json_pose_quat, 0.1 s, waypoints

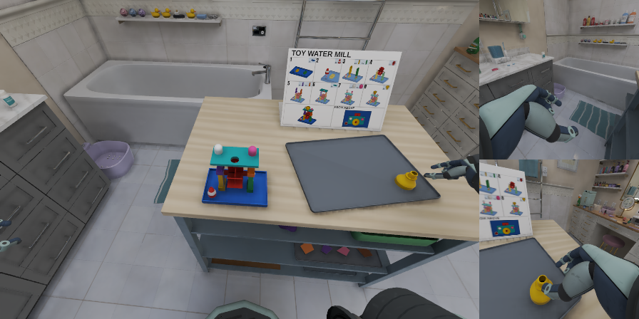R 365 -642 96, 58 29 -76, 44 -90 -1, 23, tips 13 14 104, 12 64 105, 5 36 62, -9 34 55. L 379 407 153, 47 -57 -68, -77 -64 1, 30, tips 13 -10 104, 12 -69 105, 5 -36 62, -9 -34 55. Base. Head -12 48. Camera 128 -17 548, 65 -14 -74, -21 -98 0
{"right": {"position": [0.365, -0.642, 0.096], "rotation": [0.081, -0.915, -0.210, -0.334], "gripper": 0.023, "thumb": [0.013, 0.014, 0.104], "index": [0.012, 0.064, 0.105], "middle": [0.005, 0.036, 0.062], "ring": [-0.009, 0.034, 0.055]}, "left": {"position": [0.379, 0.407, 0.153], "rotation": [0.173, 0.830, -0.386, 0.363], "gripper": 0.030, "thumb": [0.013, -0.010, 0.104], "index": [0.012, -0.069, 0.105], "middle": [0.005, -0.036, 0.062], "ring": [-0.009, -0.034, 0.055]}, "base": [0.000, 0.000, 0.000], "head": [-0.209, 0.838]}

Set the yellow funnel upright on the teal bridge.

{"right": {"position": [0.365, -0.643, 0.096], "rotation": [0.084, -0.914, -0.215, -0.335], "ring": [-0.009, 0.034, 0.054]}, "left": {"position": [0.379, 0.408, 0.152], "rotation": [0.173, 0.830, -0.385, 0.363], "gripper": 0.031, "thumb": [0.013, -0.010, 0.105], "index": [0.012, -0.068, 0.105]}, "head": [-0.207, 0.838]}
